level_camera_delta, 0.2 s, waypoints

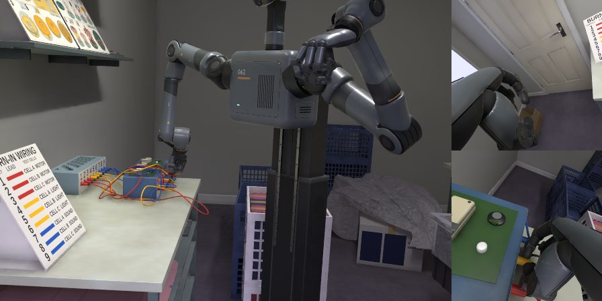R -228 449 2079, -30 95 -4, 18 10 98, 0, tips 16 37 107, 25 57 110, 6 44 68, -13 41 61. L 191 9 1061, -17 98 -11, 80 20 56, 10, tips 18 -28 107, 26 -65 109, 6 -44 75, -13 -40 67. Base. Camera 1307, 1 16 99, 100 -4 0

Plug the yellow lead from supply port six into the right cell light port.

R497501497500499500501t504512493i499484490m500500499r500500500 L499501499500500500501t500500499i500499500m500500500r500499500 B500500500
